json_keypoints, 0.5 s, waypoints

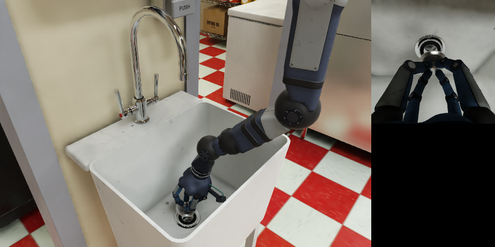R 210 106 625, 21 15 -97, 50 83 24, 15, tips 0 -14 147, 16 0 147, 0 18 146, -14 0 146. Base. Camera -285 503 1364, 65 -52 -56, -63 -78 -1
{"arm": {"points": [184.4, 88.2, 740.8, 200.8, 91.2, 620.6, 218.6, 120.5, 629.0], "thumb": [0.0, -13.8, 147.1], "index": [16.4, 0.4, 146.5], "middle": [0.4, 17.5, 146.3], "ring": [-14.3, 0.3, 145.9]}, "base": [0.0, 0.0, 0.000]}

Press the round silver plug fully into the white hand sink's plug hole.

{"arm": {"points": [184.4, 88.2, 735.8, 204.5, 97.2, 617.3, 215.0, 114.5, 622.3], "thumb": [1.0, 0.2, 139.9], "index": [-2.8, -0.9, 136.4], "middle": [0.1, -2.0, 136.4], "ring": [2.6, 1.6, 135.9]}, "base": [-0.1, -0.3, 0.000]}
